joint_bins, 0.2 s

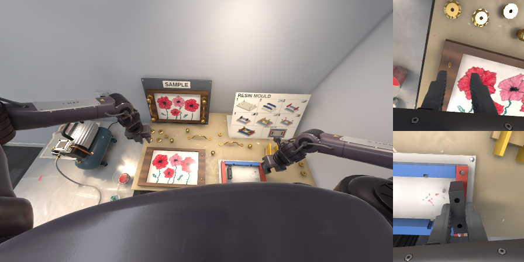R joints 63 90 -108 116 -48 -18 -69, 268 -401 113, 0 0 -100, -5 -100 0, 17. L joints 91 39 -124 90 -57 0 141, 482 229 144, 0 0 -100, 0 -100 0, 30. Torso joints 945. Base. Camera 123 -10 790, 51 -7 -86, -13 -99 0

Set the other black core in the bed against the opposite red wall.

122 122 125 137 132 117 156 1 128 128 128 128 128 128 128 69 128 128 128 128
